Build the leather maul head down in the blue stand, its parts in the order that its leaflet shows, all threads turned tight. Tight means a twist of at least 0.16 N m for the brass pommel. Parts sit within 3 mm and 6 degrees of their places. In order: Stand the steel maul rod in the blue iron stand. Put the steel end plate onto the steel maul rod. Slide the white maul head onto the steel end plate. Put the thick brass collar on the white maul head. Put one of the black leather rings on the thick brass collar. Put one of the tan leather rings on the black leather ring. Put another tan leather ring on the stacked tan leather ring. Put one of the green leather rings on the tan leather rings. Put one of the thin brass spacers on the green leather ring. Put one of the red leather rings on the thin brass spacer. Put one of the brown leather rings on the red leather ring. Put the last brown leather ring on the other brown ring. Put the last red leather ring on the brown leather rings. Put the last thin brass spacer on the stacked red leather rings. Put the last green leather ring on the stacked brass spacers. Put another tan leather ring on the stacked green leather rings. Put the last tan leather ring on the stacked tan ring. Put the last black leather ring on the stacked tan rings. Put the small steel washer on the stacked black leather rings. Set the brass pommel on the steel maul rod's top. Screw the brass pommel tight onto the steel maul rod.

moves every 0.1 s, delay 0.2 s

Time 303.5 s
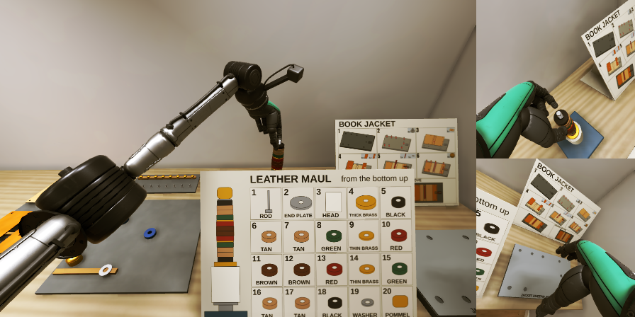C530 R609554299499600500532500595096t515488623i521606624m504606625r487607622l472604602e622534198 L525554374528595489464500407022t515479624i515427625m506457574r490460566l478461559e446544303

L465500496500512500500
L469507489501516500500
L473511485501518500500
L474512484501519500500
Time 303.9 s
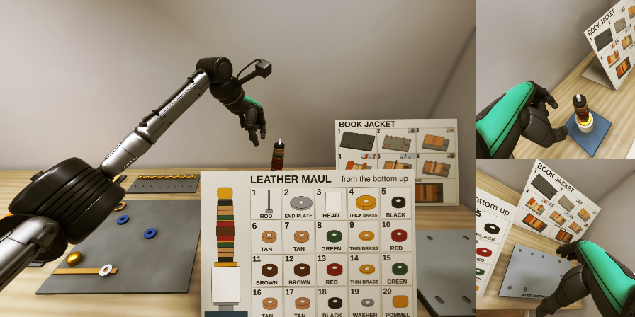C530 R609554299499600500532500595096t515488623i521606624m504606625r487607622l472604602e622534198 L511554373526595486449501414022t515479624i515427625m506457574r490460566l478461559e436548302

L474512484501520500500
L474513483501520500500
L474512483501519500500
L473512483500519500500
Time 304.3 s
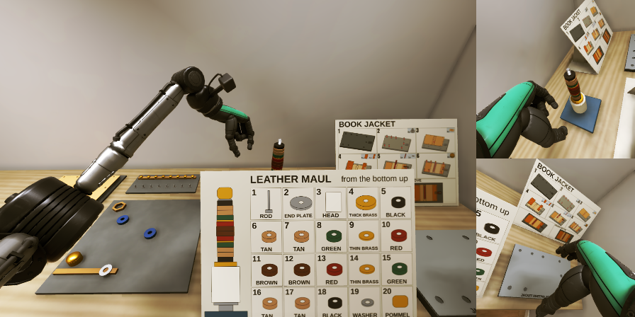C530 R609554299499600500532500595096t515488623i521606624m504606625r487607622l472604602e622534198 L499559366521596482427503431022t515479624i515427625m506457574r490460566l478461559e427555300

L474512484500519500500
L474513484500519500500
L474513483501519500500
L474512483501519500500
